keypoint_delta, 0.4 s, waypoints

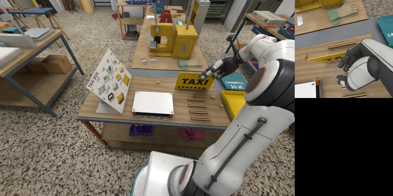R 366 490 575, -68 72 -13, 42 52 75, 22, tips 22 45 177, 34 88 178, 9 88 178, -14 57 93, -31 55 84. Base. Head 11 51. Camera 708, 0 78 63, 100 0 0

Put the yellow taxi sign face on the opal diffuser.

R573448537539541509523513536t500500500i500500500m500500500r500500500l500500500 B500500500
